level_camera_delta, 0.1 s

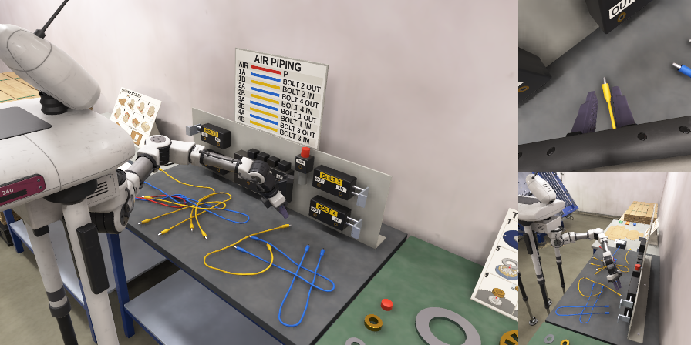R 121 783 1196, 45 87 21, 42 0 -91, 23. Base. Camera 1705, 2 46 89, 100 -4 0

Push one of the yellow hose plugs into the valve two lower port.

R500503500500500500500 B500500500
